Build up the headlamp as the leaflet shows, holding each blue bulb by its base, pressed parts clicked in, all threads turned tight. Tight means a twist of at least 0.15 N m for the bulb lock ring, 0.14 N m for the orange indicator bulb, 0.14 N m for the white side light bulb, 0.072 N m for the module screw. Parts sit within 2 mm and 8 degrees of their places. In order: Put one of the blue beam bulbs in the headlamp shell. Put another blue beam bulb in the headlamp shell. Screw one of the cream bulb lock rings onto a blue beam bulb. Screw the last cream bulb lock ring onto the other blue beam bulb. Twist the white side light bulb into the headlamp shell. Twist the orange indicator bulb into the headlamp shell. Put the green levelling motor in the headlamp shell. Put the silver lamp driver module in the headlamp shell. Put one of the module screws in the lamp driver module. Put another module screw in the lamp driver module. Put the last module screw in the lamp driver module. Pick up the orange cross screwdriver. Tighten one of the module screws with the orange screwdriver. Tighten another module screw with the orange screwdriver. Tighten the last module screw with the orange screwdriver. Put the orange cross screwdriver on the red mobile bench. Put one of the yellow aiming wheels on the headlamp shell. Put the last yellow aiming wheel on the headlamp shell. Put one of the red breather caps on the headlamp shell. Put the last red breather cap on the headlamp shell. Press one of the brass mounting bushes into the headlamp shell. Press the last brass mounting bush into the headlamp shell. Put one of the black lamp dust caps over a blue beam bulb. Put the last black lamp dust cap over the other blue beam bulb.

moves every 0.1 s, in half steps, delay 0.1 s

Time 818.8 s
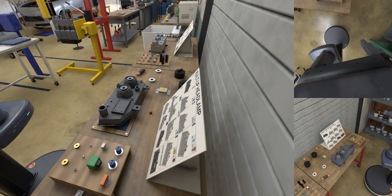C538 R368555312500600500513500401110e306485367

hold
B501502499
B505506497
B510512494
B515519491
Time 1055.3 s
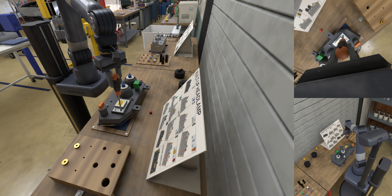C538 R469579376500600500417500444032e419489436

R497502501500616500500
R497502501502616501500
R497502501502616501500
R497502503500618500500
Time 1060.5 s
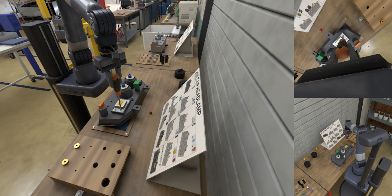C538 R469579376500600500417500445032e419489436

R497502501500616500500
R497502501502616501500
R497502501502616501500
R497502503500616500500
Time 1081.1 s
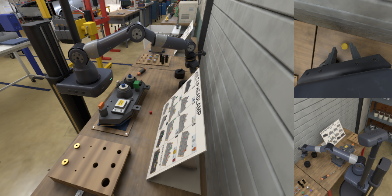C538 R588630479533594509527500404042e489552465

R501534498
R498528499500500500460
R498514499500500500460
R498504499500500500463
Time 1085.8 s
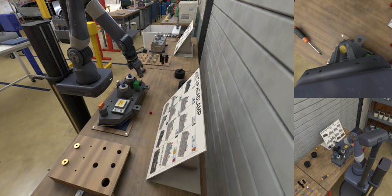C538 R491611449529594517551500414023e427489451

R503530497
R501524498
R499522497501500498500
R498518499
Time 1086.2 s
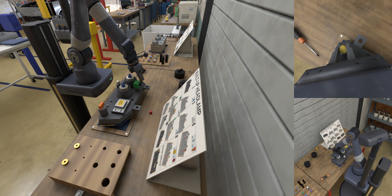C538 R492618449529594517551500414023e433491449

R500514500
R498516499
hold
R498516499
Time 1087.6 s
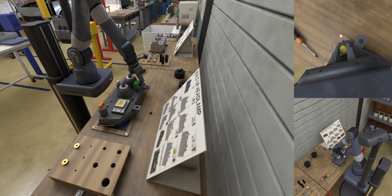C538 R492619448530594518551500414026e434491448

hold
hold
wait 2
R500474500
R503450499
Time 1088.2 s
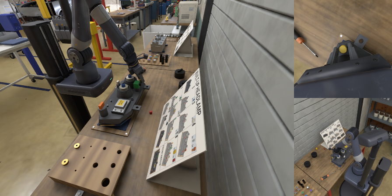C538 R492619448530594518551501414033e432490449

R516446493499502502500
R533458487499504504500
R560480478499506504500
R585498471499508504503
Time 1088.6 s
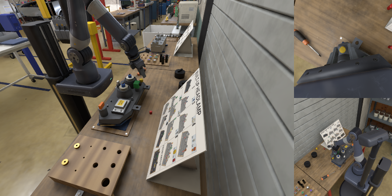C538 R498608447529594517549500413033e430489450

R602510465498508506500
R610512460497510507500
R613512458498510506500
R613510458498510506500
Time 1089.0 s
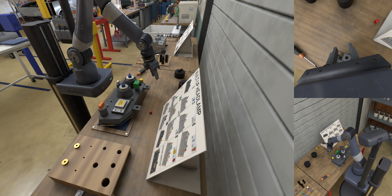C538 R521610439525596513543501410036e448499445

R617510458498512506500
R617512460498512506503
R614510461496510505500
R612510460496510505500
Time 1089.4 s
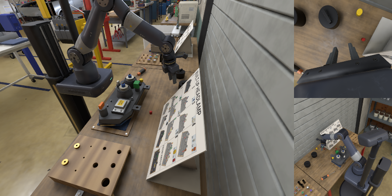C538 R547613430520597510535502406039e467515441

R605510462497510503500
R597512465497510503500
R573522473497508501500
R548536482498504499500
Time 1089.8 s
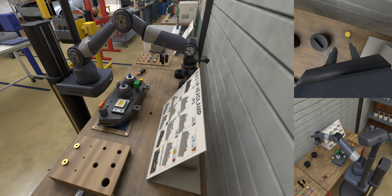C538 R569616422517598506528501404039e482538437

R525540491
R510538495
R503526499
R500512500
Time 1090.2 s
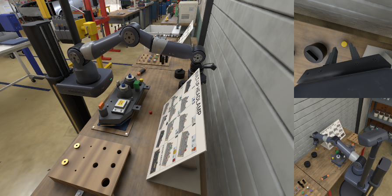C538 R574625420517598505527500404039e485547436

hold
R498500499
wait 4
R497498501
R496498500
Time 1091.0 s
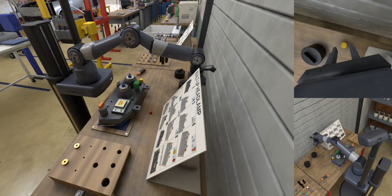C538 R575626420517598505527500404039e485547436

hold
hold
hold
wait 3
R498514499500502500500
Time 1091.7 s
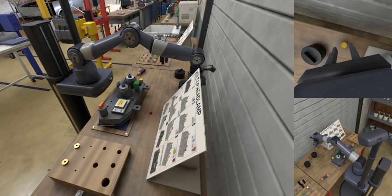C538 R574626420517598505527500404039e485547436

R499530497499502502500
R499540497
R500538500
R498534499
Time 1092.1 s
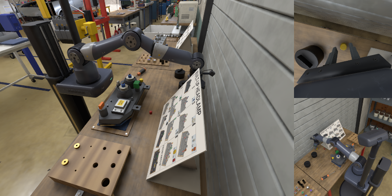C538 R575634420516599505526500404039e486552436

R498526499498500499461
R498516499
hold
hold
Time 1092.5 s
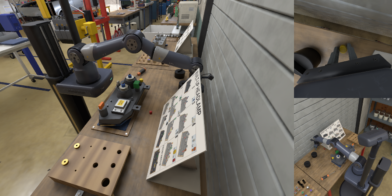C538 R575638420516599504526499404023e487554436

hold
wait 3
R495472502
R490446505500496500500
R475436514500490500500
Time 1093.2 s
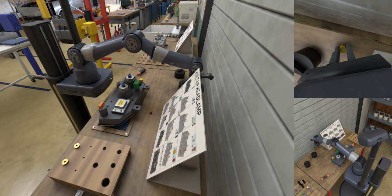C538 R574634420517599504527499404023e486549436

R459444523499484502500
R442450527499478502500
R430456524499472502500
R409454512499468502500
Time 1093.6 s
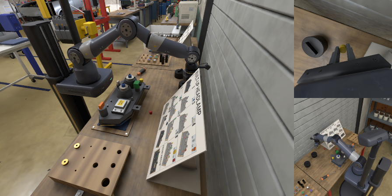C538 R564623425515599505540499408023e478530439

R391452498499466504500
R391458483499468504500
R400464471500472504500
R418472468501480503500
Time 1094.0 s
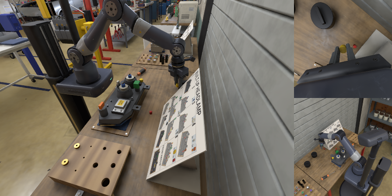C538 R542614424512599508561498421023e463512438

R425478466499482502500
R414478462499476502500
R398474458499466502500
R386472457502458501500
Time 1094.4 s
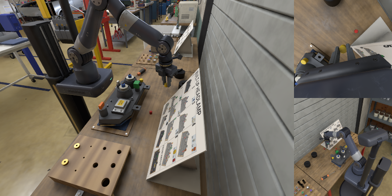C538 R524609416510599510574499433023e451502436

R382474460502452501500
R378476461502444501500
R385480465501442503500
R403486473502448501500
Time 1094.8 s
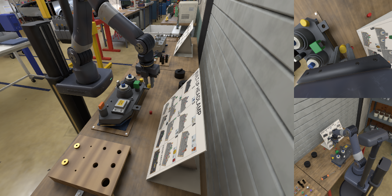C538 R498603407505599514594500466023e436495434

R426494480502458501500
R442510484502466501500
R455526489502476501500
R474538494502486501500
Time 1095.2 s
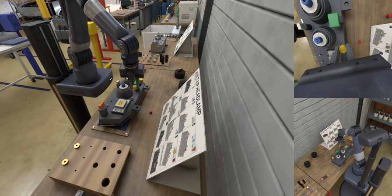C538 R483604403501599517600500496023e431493433

R490540498500494500500
R496528499
R498514499
hold
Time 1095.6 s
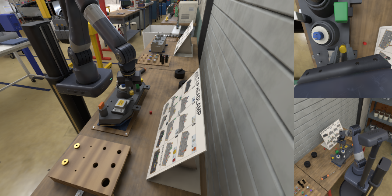C538 R480611402500599517600500500023e434495430

hold
hold
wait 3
R497514501
R495528502
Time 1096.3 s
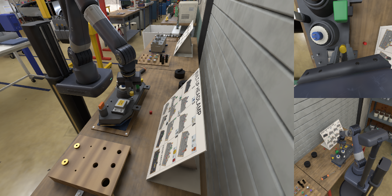C538 R480612402500599517600500500023e434495430

R495530502
R497526501
R498520499
R498516499
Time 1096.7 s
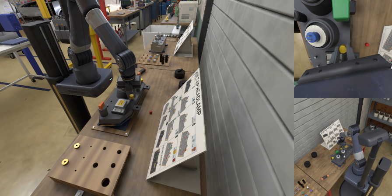C538 R480618403500599517600500500023e437497427

R498514499
R498514499
hold
hold
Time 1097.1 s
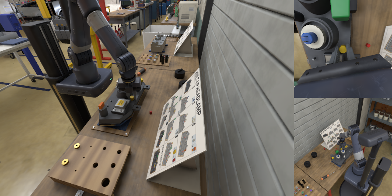C538 R480619403500599517600500500023e438498427

R498504499
R497496501
hold
R497494501
hold
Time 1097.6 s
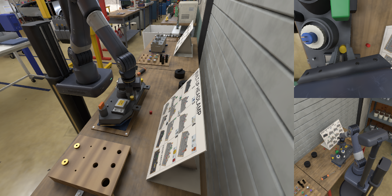C538 R480619403500599517600500500023e437498427

hold
R498496499
R497498501502500501510
hold
R500500500
hold
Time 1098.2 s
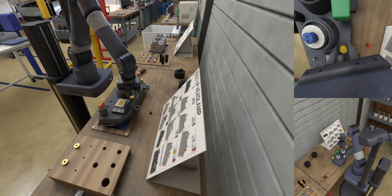C538 R480619403500598518600500500033e438498427

hold
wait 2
R500472500
R502448501498500499500
R514446508496504500500
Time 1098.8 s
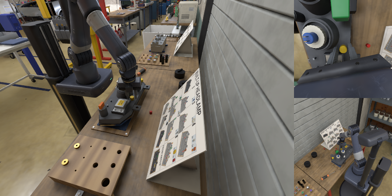C538 R480615403500598518600500500033e435496429

R534456518494508504500
R564476529489512506500
R586494538482518508500
R604504543479522509500
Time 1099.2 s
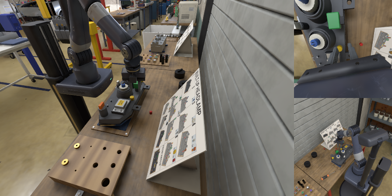C538 R490608407497599510600503493033e439496435

R610506543477524510500
R616510537473526509500
R618510529472526506500
R619512515473526504500
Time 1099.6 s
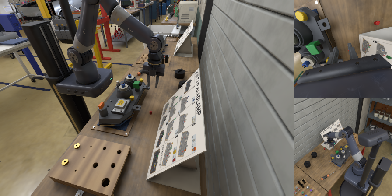C538 R515610416490599492596507473033e457506441

R612514499473526502500
R591516482478520502500
R567516471482516502500
R549528468486512499500
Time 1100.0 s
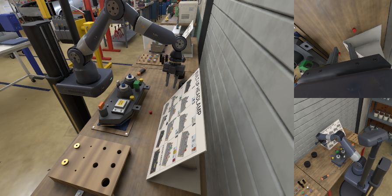C538 R538613415485596476590504456033e474522443

R537542472490508498500
R520548482494504500500
R506544491
R501526498
